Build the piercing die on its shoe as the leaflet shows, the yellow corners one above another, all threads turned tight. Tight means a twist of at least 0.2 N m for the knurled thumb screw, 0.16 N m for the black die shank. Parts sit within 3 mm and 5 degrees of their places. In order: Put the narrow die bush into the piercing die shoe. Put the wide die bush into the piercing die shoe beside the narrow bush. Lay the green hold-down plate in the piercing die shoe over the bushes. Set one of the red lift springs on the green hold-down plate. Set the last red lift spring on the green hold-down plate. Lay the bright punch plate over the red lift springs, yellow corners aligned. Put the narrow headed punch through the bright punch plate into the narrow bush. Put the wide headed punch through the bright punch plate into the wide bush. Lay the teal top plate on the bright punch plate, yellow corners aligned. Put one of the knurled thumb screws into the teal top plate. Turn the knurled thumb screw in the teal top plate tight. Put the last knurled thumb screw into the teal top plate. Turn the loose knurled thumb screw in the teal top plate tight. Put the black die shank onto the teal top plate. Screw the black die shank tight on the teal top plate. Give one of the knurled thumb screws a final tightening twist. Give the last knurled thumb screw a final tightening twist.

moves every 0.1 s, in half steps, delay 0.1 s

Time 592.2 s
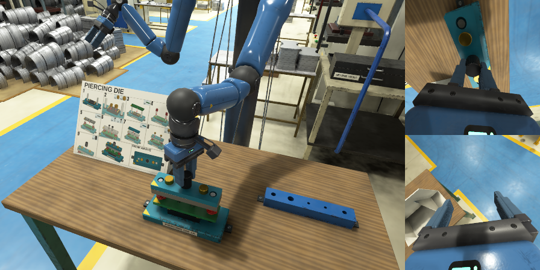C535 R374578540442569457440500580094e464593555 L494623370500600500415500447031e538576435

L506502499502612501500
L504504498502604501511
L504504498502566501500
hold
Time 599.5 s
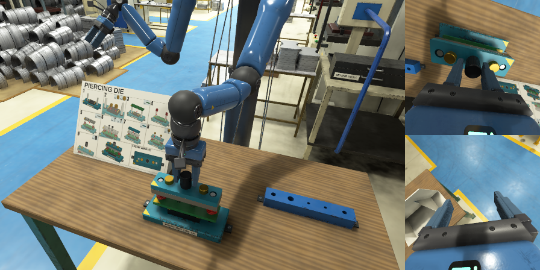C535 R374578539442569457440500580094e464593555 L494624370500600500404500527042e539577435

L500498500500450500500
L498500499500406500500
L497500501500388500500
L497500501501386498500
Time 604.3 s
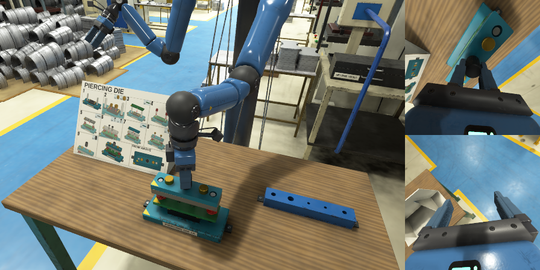C535 R374578539442569457440500580094e464593555 L493625369500600500491500400032e538576435

L503500502502616501500
L503500502502616501500
L504500501502616501500
L504500501502616501500
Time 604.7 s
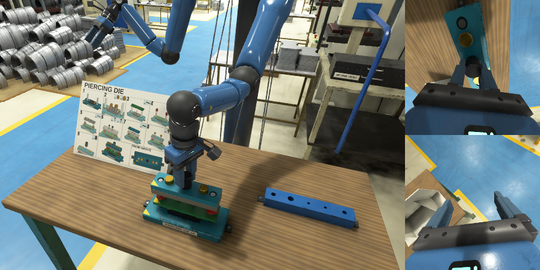C535 R374578539442569457440500580094e464593555 L494625370500600500416500445032e538577435

L504500501502616501500
L503500499502608501510
L503500499502566501500
L501498498502522501500
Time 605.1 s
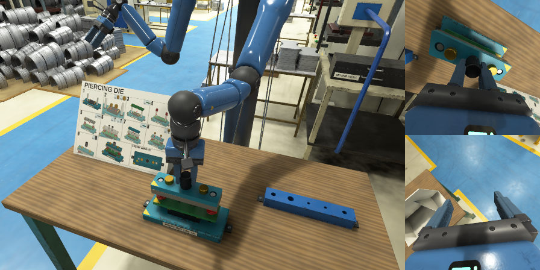C535 R374578539442569457440500580094e464593555 L494625370500600500403500523032e539577435

hold
L500500500500492500500
L499500502500450500500
L499500502500406500500
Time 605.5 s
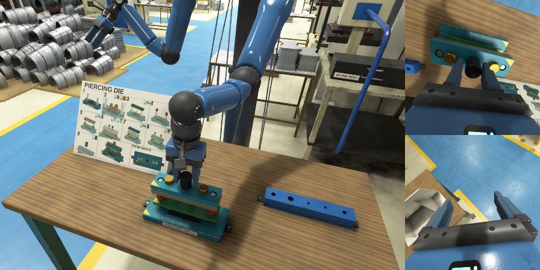C535 R374578539442569457440500580094e464593555 L494625370500600501402500519042e539577435

L497498501501388498500
L497500501501384498500
L498500499498384499500
L498500499500384500500
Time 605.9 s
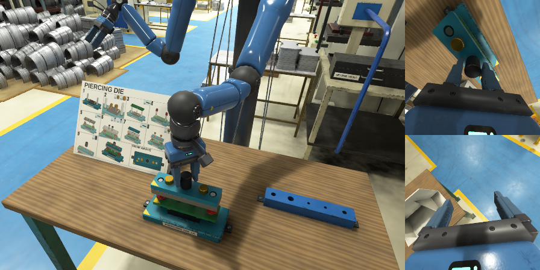C535 R374578539442569457440500580094e464593555 L494625370500600501421500439042e538576435

L498498499500384500500
L499500497501382498500
L499500497501384498500
L501498498500384500500
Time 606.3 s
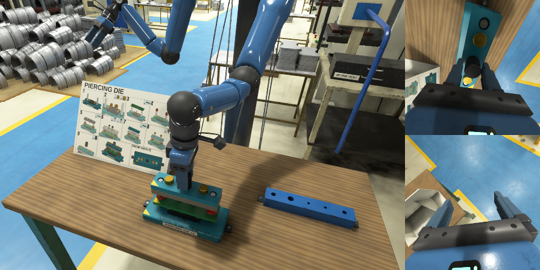C535 R374578539442569457440500580094e464593555 L493625369500600501498501400042e538576434

L502498497500384500500
L502500497500384500500
L501500498500384500500
L503500499501384498500
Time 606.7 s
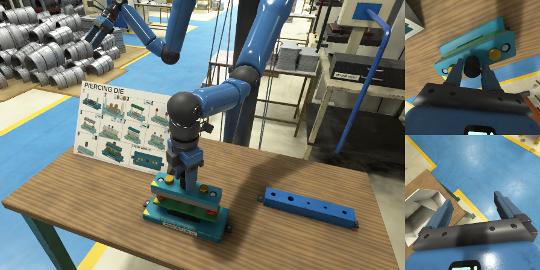C535 R374578539442569457440500580094e464593555 L494625368500600500577500436042e538576434

L503498499501384498500
L503498499500384500500
L504500501500384500500
L503500502500384500500
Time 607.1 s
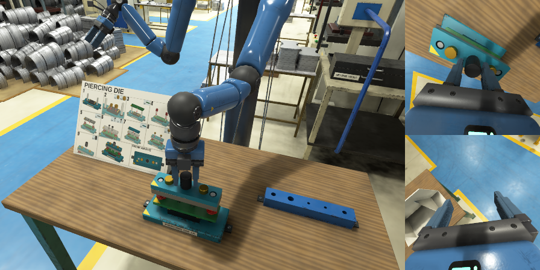C535 R374578539442569457440500580094e464593555 L494625368500600501598500520042e539576434

L503500502500384500500
L503500502501384498500
L502500501501384498500
L501500503498384499500
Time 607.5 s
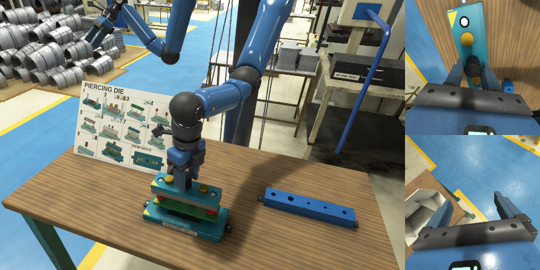C535 R374578539442569457440500580094e464593555 L495625369500600501546499589042e539576434

L499500504498384499500
L501498503500392500500
L500498500500434500500
hold
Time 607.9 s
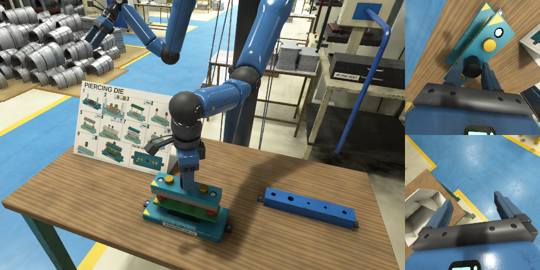C535 R374578539442569457440500580094e464593555 L495625369500600500467500594042e539577435

L500500500500498500500
hold
L500500500500500500460
L500498500500500500460
L500498500500500500460
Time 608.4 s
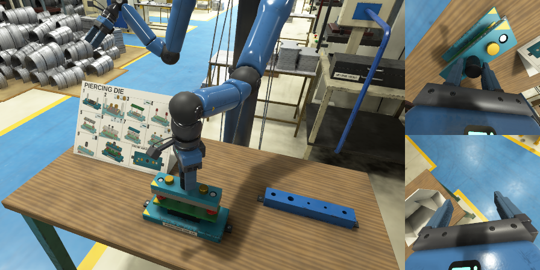C535 R374578539442569457440500580094e464593555 L495625369500600500463500593042e539577435

hold
L502500501500500500467
hold
L500500500500508500500
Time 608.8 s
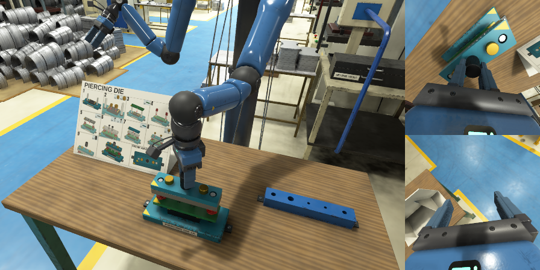C535 R374578539442569457440500580094e464593555 L495625369500600500463500593031e539577435

L501500498500550500500
L501500498500594500500
L501500498500612500500
L499500497502614501500
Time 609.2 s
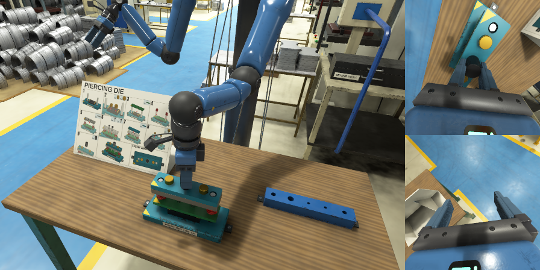C535 R374578539442569457440500580094e464593555 L495625369500600500522500598031e539576435

L499500497502616501500
L499500497501616503500
L498500499502616501500
L498500499502616501500
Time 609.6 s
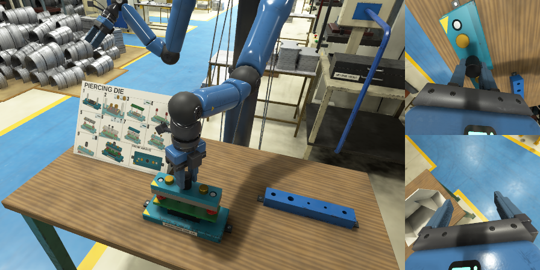C535 R374578540442569457440500580094e464593555 L494625369500600500590500544031e538576434

L498500499502616501500
L498500499502616501500
L499500502502616501500
L499500502502616501500
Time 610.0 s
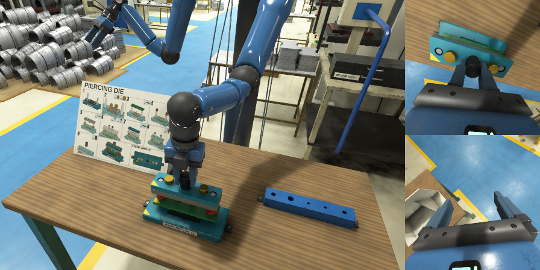C535 R374578540442569457440500580094e464593555 L494625369500600500591500458031e538576434

L499500502502616501500
L501500503502616501500
L501500503502616501500
L501500503502616501500
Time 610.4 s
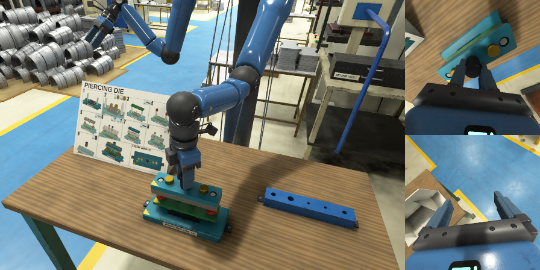C535 R374578540442569457440500580094e464593555 L493625369500600500524500403031e538576435

L501500503502618501500
L503500502502616501500
L503500502502616501500
L503500502503616499500
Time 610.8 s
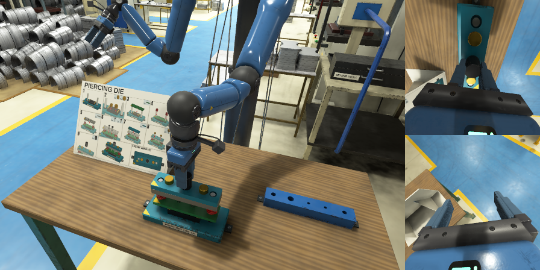C535 R374578539442569457440500580094e464593555 L493625370500600500439500421031e538577435

L503500502502616501500
L504500501502616501500
L504500501500616500500
L504500501500608500510
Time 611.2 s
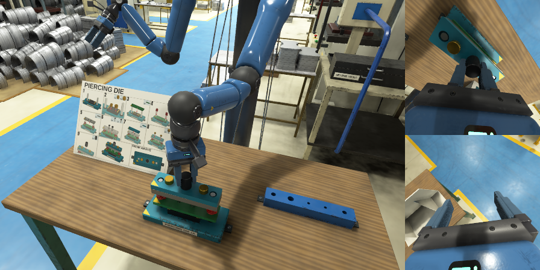C535 R374578539442569457440500580094e464593555 L494625370500600500400500497031e539577435

L503500499500566500500
L503500499500522500500
hold
hold
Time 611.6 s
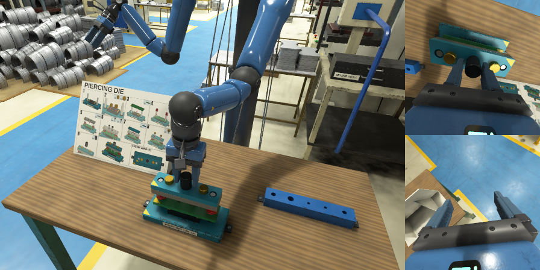C535 R374578539442569457440500580094e464593555 L495625370500600500404500527041e539577435

hold
L498500499500492500500
L497500501500454500500
L497498501500414500500
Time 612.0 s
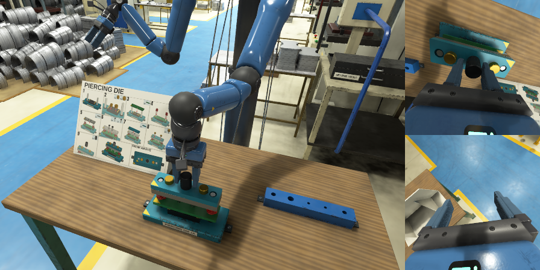C535 R374578539442569457440500580094e464593555 L494625370500600500401500512041e539577435

L497498501500396500500
L497500501501392498500
L498500499501392498500
L498500499500392500500
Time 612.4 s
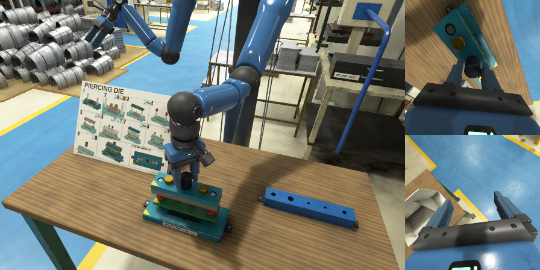C535 R374578539442569457440500580094e464593555 L494625370500600501423501436041e538576435

L500500500500392500500
L501500498500392500500
L499498497500392500500
L499498497501392498500
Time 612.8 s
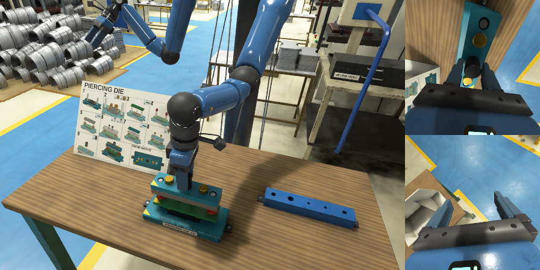C535 R374578539442569457440500580094e464593555 L493625369500600500496500400041e538576435

L501500498501392498500
L501500498500392500500
L501500498500392500500
L503498499500392500500
